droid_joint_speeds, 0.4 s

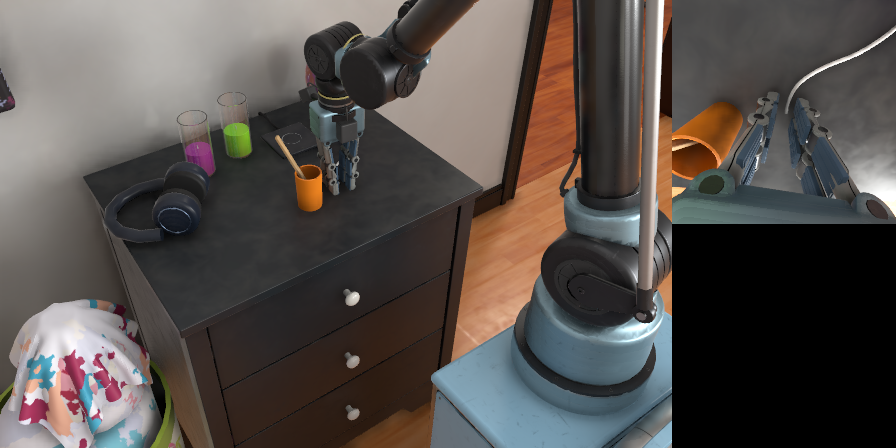R joints -12 14 140 0 89 19, 749 104 20, 0 0 -100, -13 -99 0, 21. Camera -69 636 740, 64 -41 -65, -55 -83 -2

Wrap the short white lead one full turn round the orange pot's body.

[0.00, -0.02, -0.01, 0.00, -0.01, 0.00, 1.00]
